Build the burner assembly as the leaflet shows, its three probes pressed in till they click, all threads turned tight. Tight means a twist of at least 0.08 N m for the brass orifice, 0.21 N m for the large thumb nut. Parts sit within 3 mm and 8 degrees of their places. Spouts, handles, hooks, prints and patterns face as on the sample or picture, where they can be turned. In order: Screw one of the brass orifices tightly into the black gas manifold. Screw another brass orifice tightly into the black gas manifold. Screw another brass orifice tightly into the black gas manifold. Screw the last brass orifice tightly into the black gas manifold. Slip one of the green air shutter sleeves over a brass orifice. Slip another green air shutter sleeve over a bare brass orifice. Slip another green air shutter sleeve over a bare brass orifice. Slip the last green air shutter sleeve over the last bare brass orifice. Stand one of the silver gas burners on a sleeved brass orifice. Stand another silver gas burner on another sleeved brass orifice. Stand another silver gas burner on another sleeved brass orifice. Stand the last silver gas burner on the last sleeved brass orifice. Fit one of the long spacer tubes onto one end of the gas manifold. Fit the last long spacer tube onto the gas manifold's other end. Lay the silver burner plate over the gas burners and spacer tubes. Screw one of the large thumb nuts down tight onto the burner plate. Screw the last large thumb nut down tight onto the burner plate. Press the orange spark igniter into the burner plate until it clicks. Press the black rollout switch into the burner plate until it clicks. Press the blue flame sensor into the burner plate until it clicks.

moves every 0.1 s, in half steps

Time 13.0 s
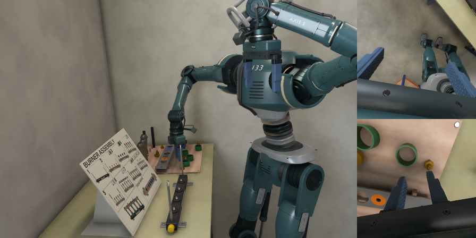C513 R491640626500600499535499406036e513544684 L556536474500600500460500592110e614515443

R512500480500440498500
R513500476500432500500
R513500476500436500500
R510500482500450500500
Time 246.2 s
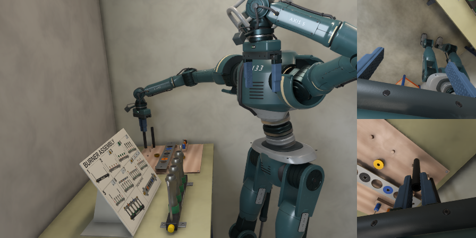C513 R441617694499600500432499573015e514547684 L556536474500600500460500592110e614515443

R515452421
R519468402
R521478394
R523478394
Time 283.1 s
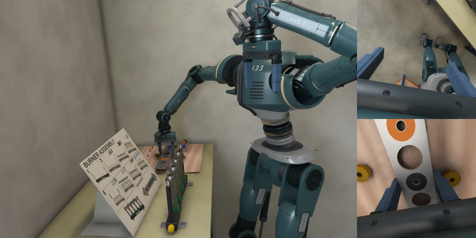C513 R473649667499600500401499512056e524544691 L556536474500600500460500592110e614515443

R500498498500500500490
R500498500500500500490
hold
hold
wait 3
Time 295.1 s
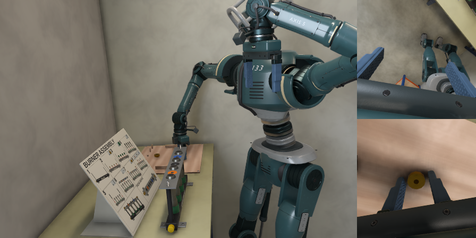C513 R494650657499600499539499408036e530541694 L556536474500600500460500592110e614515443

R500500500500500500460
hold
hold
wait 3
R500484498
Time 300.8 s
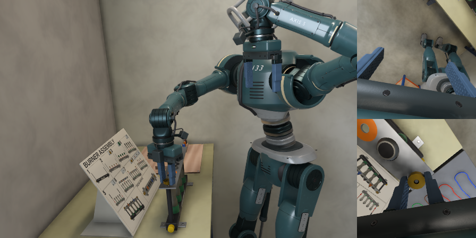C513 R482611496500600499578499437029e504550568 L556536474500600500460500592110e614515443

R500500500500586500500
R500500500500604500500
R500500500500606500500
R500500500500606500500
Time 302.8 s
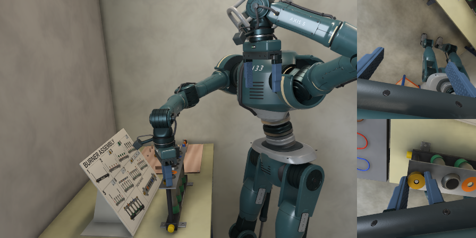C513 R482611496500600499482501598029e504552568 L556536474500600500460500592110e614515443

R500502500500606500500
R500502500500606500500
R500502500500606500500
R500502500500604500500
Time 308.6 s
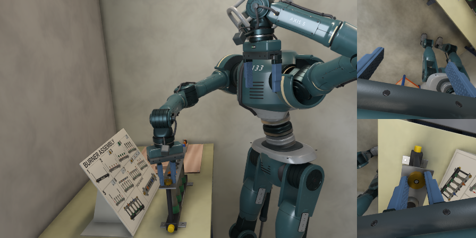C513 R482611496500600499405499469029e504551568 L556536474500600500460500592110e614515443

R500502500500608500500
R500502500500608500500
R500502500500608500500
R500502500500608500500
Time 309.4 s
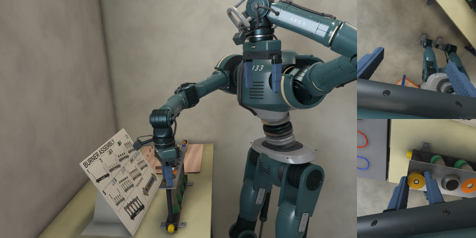C513 R482611496500600499480501598029e504552568 L556536474500600500460500592110e614515443

R500502500500608500500
R500502500500608500500
R500502500500608500500
R500502502500606500500
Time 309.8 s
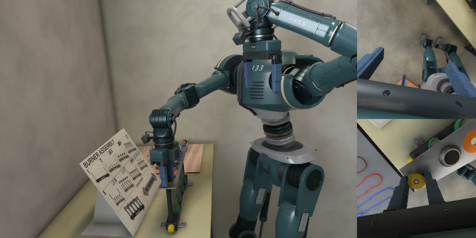C513 R482611496500600499556501583029e504552568 L556536474500600500460500592110e614515443

R500502502500602500500
R500502502500574500500
R500502502500542500510
R500502502500518500507
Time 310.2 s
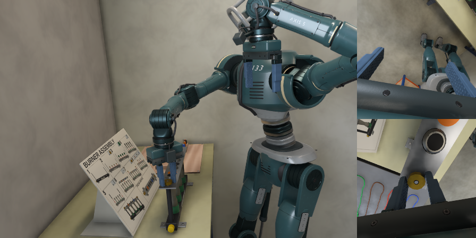C513 R482611496500600499587500549037e504553568 L556536474500600500460500592110e614515443

R500500500500504500500
hold
R500500498500492500500
R500500500500456500500
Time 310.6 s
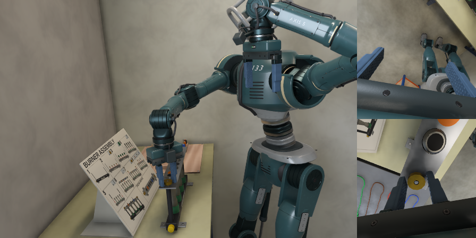C513 R482611496500600499586500550036e504553568 L556536474500600500460500592110e614515443

R500500500500416500500
R500500500500396500500
R500500498500392500500
R500500500500394500500
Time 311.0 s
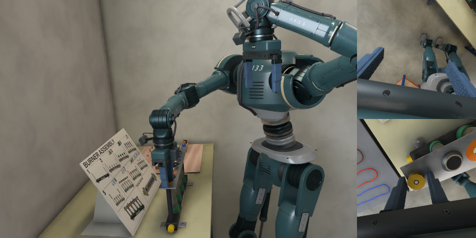C513 R482611496500600499535501594036e504552568 L556536474500600500460500592110e614515443

R500500500500392500500
R498500500500392500500
R500498500498394500500
R500498500498392500500
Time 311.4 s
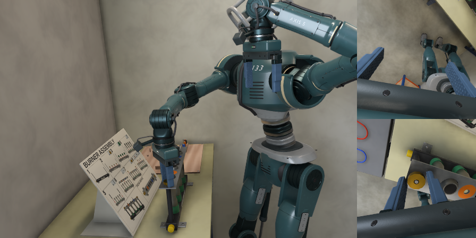C513 R482611496500600499449501586036e504552568 L556536474500600500460500592110e614515443

R498500500500392500500e502502502
R500500500500392500500
R500500500500394500500
R500500500500392502500
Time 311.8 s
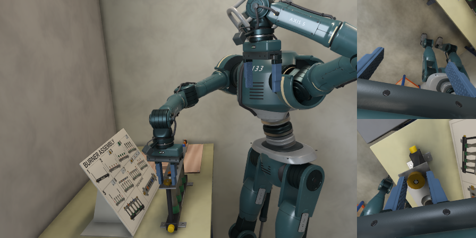C513 R481611496500600499403500524036e504552568 L556536474500600500460500592110e614515443

R500500500500392500500
R500500500500394500500
R500500500500394500500
R500502500500392500500
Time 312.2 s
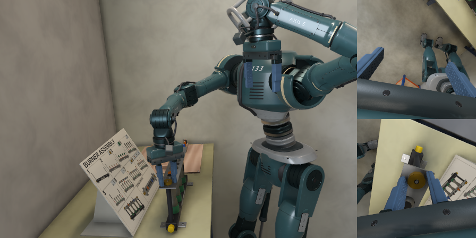C513 R482611496500600499415499448036e504551568 L556536474500600500460500592110e614515443

R500500500500392500500
R500500500500392500500
R500500500500392500500
R498500500500394500500
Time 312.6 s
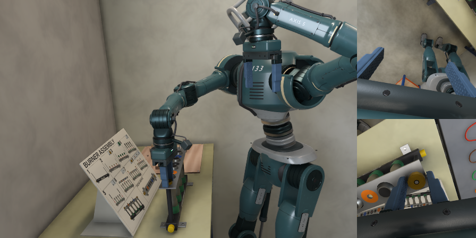C513 R482611496500600499478499403036e503550568 L556536474500600500460500592110e614515443

R500500500500394500500
R500500500500392500500
R500500500500392500500
R500500500500392500500
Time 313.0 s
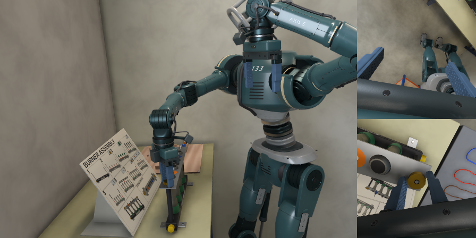C513 R481611496500600499553499415036e503550568 L556536474500600500460500592110e614515443

R500500500500398500500
R500500500500426500500
R500500500500460500500
R500500500500484500500
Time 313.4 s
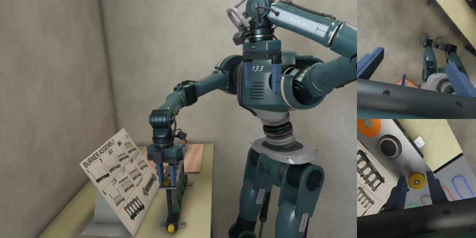C513 R481611496500600499585499448036e503550568 L556536474500600500460500592110e614515443

hold
hold
R500500500500500500464
hold
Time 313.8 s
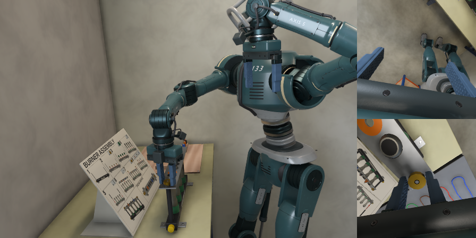C513 R482611496501600499586499449029e503550568 L556536474500600500460500592110e614515443

hold
hold
hold
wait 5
R498500502500544500500
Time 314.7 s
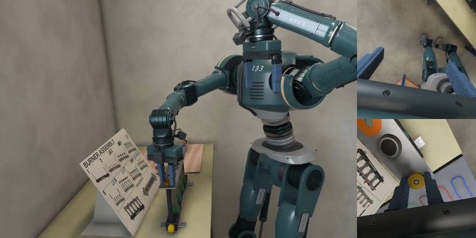C513 R482611496501600499584499446027e503550568 L556536474500600500460500592110e614515443

R498500502500588500500
R498500502500606500500
R498500502500608500500
R498500502500610500500
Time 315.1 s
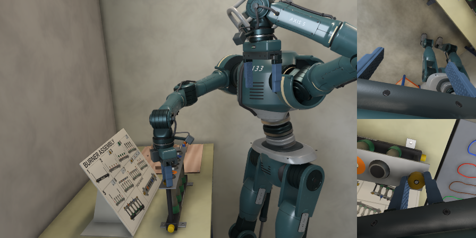C513 R482611496500600498523498403027e503550568 L556536474500600500460500592110e614515443

R498500502500610500500e500506498
R498500502500610500500
R498500502500608500500
R498500502500608498500
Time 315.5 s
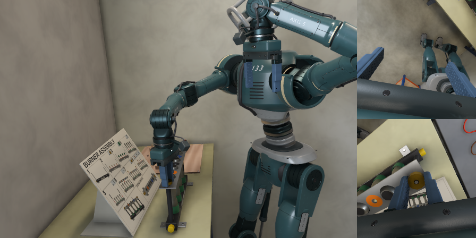C513 R482611496500600499447499415027e503551568 L556536474500600500460500592110e614515443

R498500502500608500500
R498500502500608500500
R498500502500608500500
R498500502500608500500
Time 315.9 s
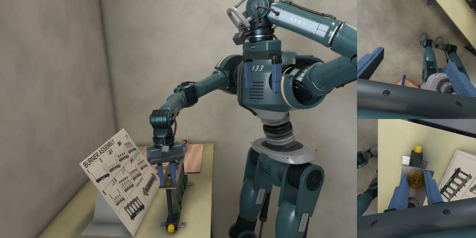C513 R482611496500600499405500469027e503551568 L556536474500600500460500592110e614515443

R498500502500608500500
R498500502500608500500
R498500502500608500500
R498500502500610500500e502510498
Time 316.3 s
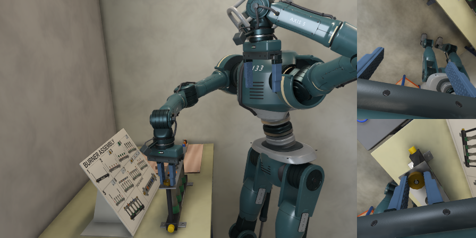C513 R482611496500600499416500554027e504551568 L556536474500600500460500592110e614515443

R498500502500610500500
R498500502500608500500
R498500502500606498500
R498500502500608498500
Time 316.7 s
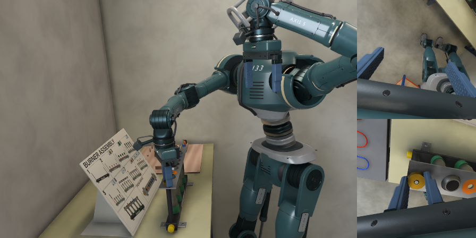C513 R482611496500600499480501598027e504553568 L556536474500600500460500592110e614515443

R498500502500608500500
R498500502500608500500
R498502502500608500500
R498502502500608500500
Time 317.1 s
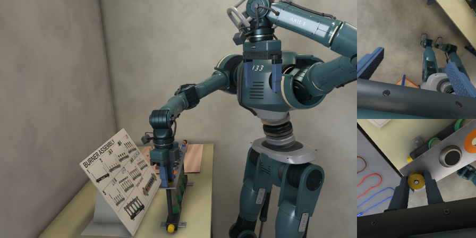C513 R482611496500600499556501583027e504553568 L556536474500600500460500592110e614515443

R498502502500602500500
R498502502500574500500
R498500502500542500510
R498500502500516500509
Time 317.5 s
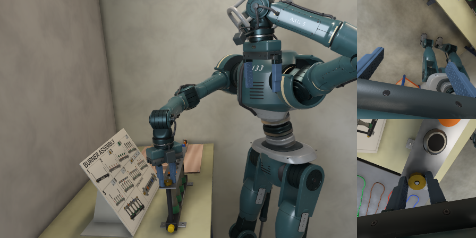C513 R481612496500600499587501549036e504554568 L556536474500600500461500592110e614515443

R500500500500504500500
hold
R502500498500492500500
R502500498500456500500
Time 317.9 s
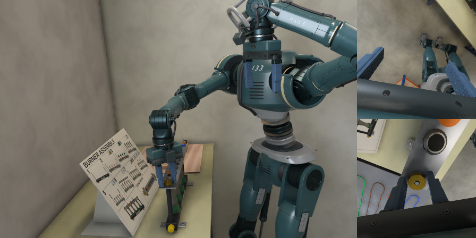C513 R481612496500600499585500553036e504554568 L556536474500600500460500592110e614515443

R500500500500416500500
R500500500500396500500
R500500500500392500500
R500500500500392500500
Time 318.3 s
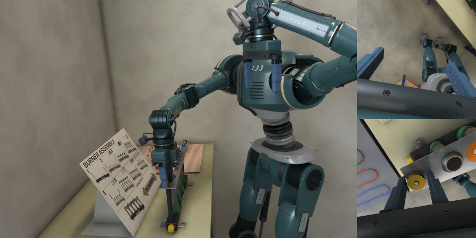C513 R481612496500600499535501594036e504553568 L556536474500600500460500592110e614515443

R500500500500392500500
R500500500500394500500
R500500500500394500500
R500500500500392500500
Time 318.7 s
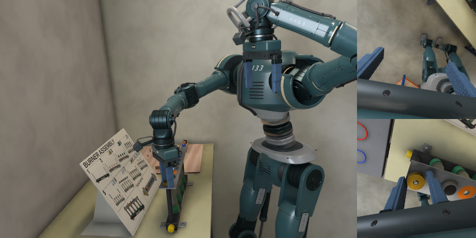C513 R481612496500600499449501586036e504552568 L556536474500600500460500592110e614515443

R500500500500392500500
R498500500500392500500
R498500500500392500500
R500500498498392500500
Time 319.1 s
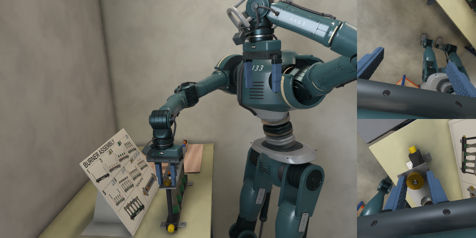C513 R481612496500600499403500524036e504551568 L556536474500600500460500592110e614515443

R502500500498392500500
R500500500500394500500
R500500500500394500500
R500500500500392500500
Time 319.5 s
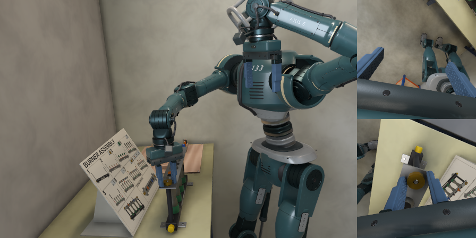C513 R481612496500600498410500457036e504551568 L556536474500600500460500592110e614515443

R500500500500392500500
R500500500500392500500
R500500500500392500500
R500500500500392500500
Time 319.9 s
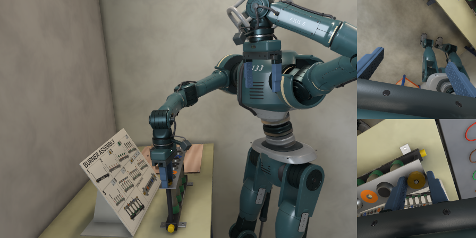C513 R481612496501600499477499403036e504550568 L556536474500600500460500592110e614515443

R500500500500394500500
R500500500500394500500
R500498500500392500500
R500498500500392500500
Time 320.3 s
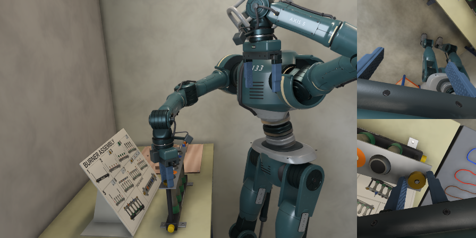C513 R481612496501600499553499415036e504550568 L556536474500600500460500592110e614515443

R500500500500398500500
R500500500498428500500
R500500500498460500500
R500500500500482500500
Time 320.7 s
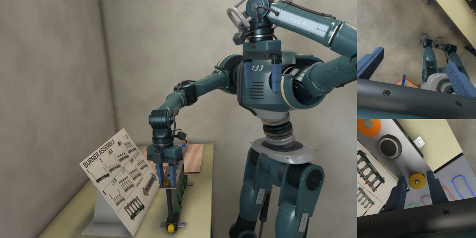C513 R481612496501600498585498448036e503550568 L556536474500600500460500592110e614515443

hold
hold
R500500500500502500464
hold
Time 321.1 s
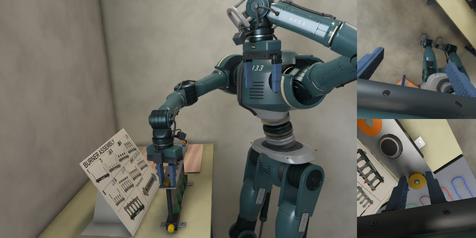C513 R482612496501600499586499449030e504549568 L556536474500600500460500592110e614515443

hold
hold
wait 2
R498500502500544500500
R498500502500588500500e498506502
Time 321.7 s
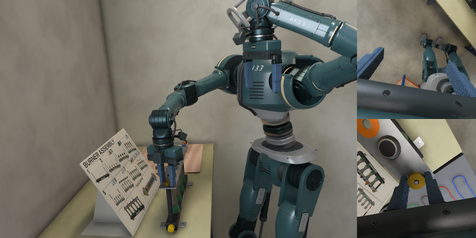C513 R482612496501600499579498439029e504550568 L556536474500600500460500592110e614515443

R498500502500606500500
R498500502500608500500
R498500502500608500500
R498500502500608500500
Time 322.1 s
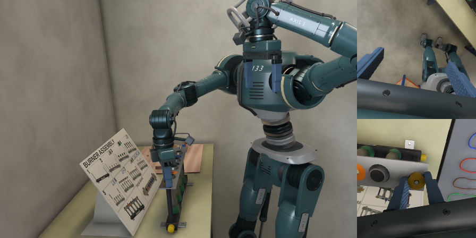C513 R482612496500600498513498401029e503550568 L556536474500600500460500592110e614515443

R498500502500608500500
R498500502500608500500
R498500502500606498500
R498500502500608498500
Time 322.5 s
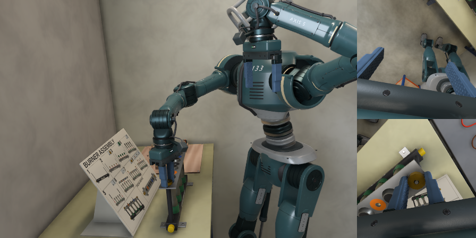C513 R482612496500600498439499421029e503551568 L556536474500600500460500592110e614515443

R498500502502608500500
R498500502502608500500
R498500502500608500500
R498500502500608500500e502510498
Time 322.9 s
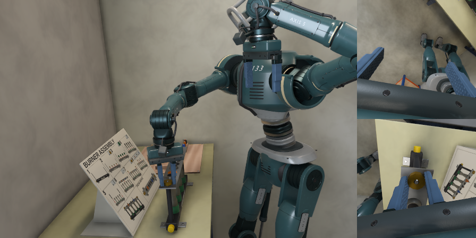C513 R482612496500600498401500488029e503551568 L556536474500600500460500592110e614515443

R498502502500608500500
R498502502500608500500
R498502502500610498500
R498502502500608498500
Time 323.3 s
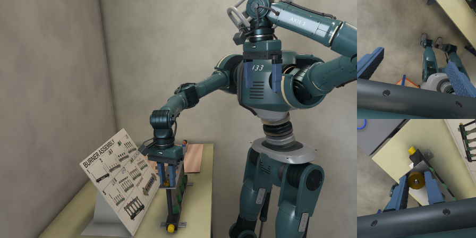C513 R482612496500600499416500555029e504552568 L556536474500600500460500592110e614515443

R498502502500608500500
R498502502500608500500
R498502502500608500500
R498502502500608500500
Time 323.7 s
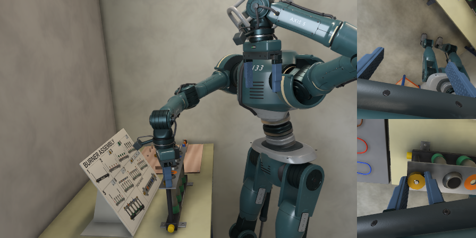C513 R482612496500600499480501598029e504553568 L556536474500600500460500592110e614515443

R498502502500608500500
R498502502500608500500
R498502502500608500500
R498502502500602500500
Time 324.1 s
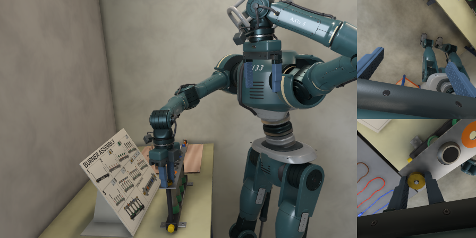C513 R482612496500600499564501577029e504553568 L556536474500600500460500592110e614515443

R498502502500574500500
R498502502500542500510
R498502502500518500507
hold
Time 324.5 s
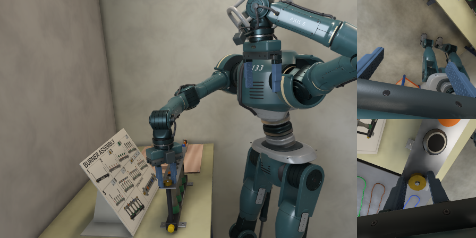C513 R481612496500600499588501548038e504554568 L555536474500600500461500592110e614515443

hold
R502498498500490500500
R502500498500454500500
R500500500500414500500
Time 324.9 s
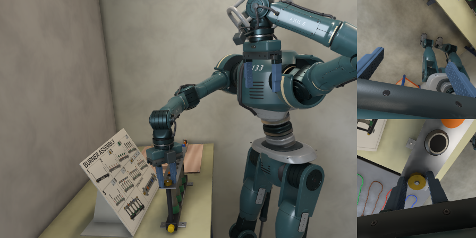C513 R481612496500600499580501560036e504553568 L556536474500600500460500592110e614515443

R500500500500392500500
R500500500500388500500
R500500500500388500500
R500500500500390500500
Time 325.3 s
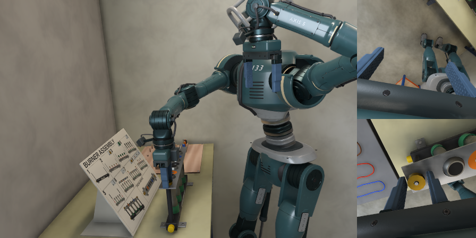C513 R481612496500600499513501599036e504553568 L556536474500600500460500592110e614515443

R500500500500390500500
R500500500500390500500
R500500500500390500500
R500500500500390500500
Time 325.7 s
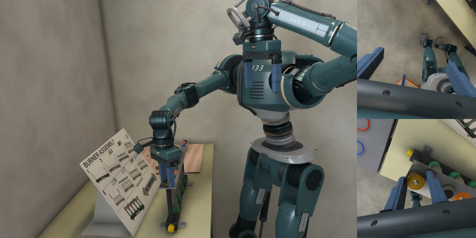C513 R481612496500600499437501577036e504552568 L556536474500600500460500592110e614515443

R500500500500388500500
R500498500498388500500
R500498498498390500500
R498500500500390500500
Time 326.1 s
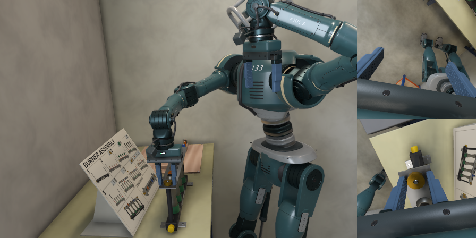C513 R481612496500600498400500507036e504551568 L556536474500600500460500592110e614515443

R500502500500388502500
R500500500500388500500
R500500500500390500500
R500500500500390500500
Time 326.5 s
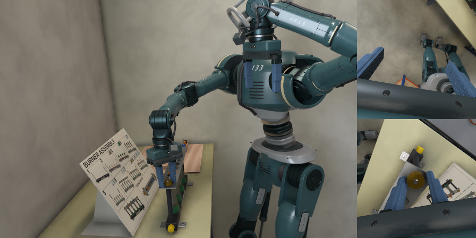C513 R481612496500600499427499432036e504551568 L556536474500600500460500592110e614515443

R500500500500388500500
R500500500500388500500
R500500500500390500500
R500500500500390500500
